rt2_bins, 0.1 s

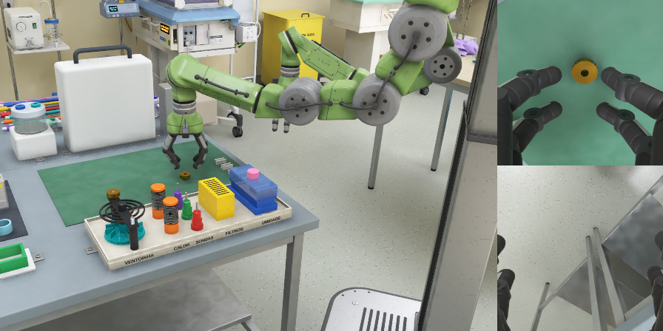R 443 -195 67, 0 0 -100, 1 100 0, 126, tips 18 -74 147, 18 74 147, -18 74 147, -18 -74 147. L 623 178 51, 2 -7 -100, 91 42 -1, 34, tips 19 25 146, 18 -24 146, -18 -25 146, -18 24 146. Base. Camera 67 1344 650, 28 -86 -43, -95 -32 3

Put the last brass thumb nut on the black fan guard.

0 128 128 128 128 128 128 0 128 128 128 128 128 128 128 128 128 128 128 128 129 127 127 128 128 127 184 128 128 128 128 128 128 128 128 128 128 128 128 128 128 128
